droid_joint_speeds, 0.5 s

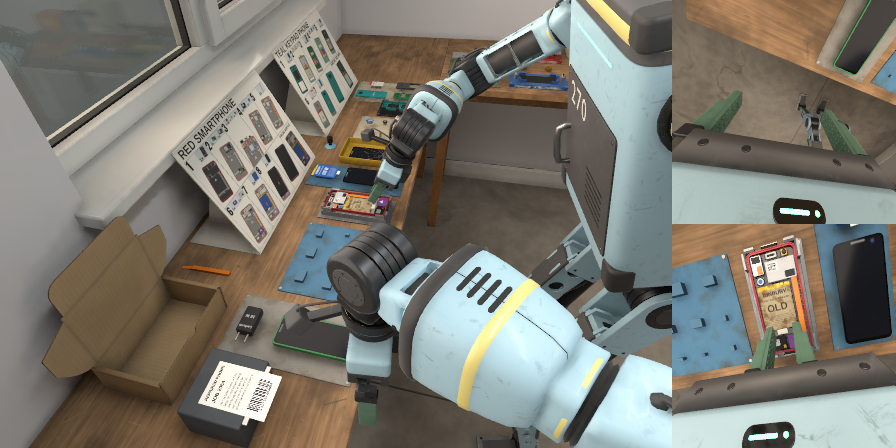R joints 56 33 -69 109 27 -88 74, 457 -149 825, 40 -7 -91, -13 -99 2, 24. L joints 84 72 -76 109 -98 87 -143, 416 402 962, 0 0 -100, 0 -100 0, 110. Torso joints 487. Base. Camera 393 689 1493, 15 -72 -67, -99 -15 -5

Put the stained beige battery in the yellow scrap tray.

[-0.02, -0.03, -0.02, -0.03, -0.05, 0.03, 0.01, 0.78, 0.00, 0.00, 0.00, 0.00, 0.00, 0.00, 0.00, 0.00, 0.000, 0.000, 0.000, 0.000]
